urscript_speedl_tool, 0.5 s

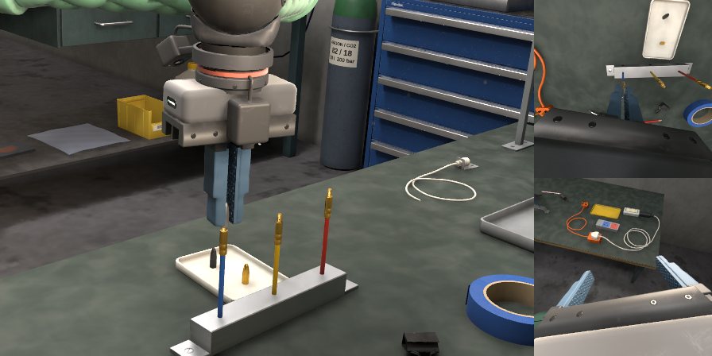R -858 63 497, 64 63 -43, -39 -22 -90, 110. L -22 279 679, 0 100 0, 87 0 50, 7. Camera 1220, 2 34 94, 100 -6 0

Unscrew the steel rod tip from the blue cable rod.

speedl(in_tool([-0.001, 0.001, -0.001, 0.00, 0.00, 0.00]), a=5) # right
rq_move(0) # right
speedl(in_tool([0.001, -0.001, 0.000, 0.00, -0.01, -2.08]), a=5) # left
rq_move(255) # left
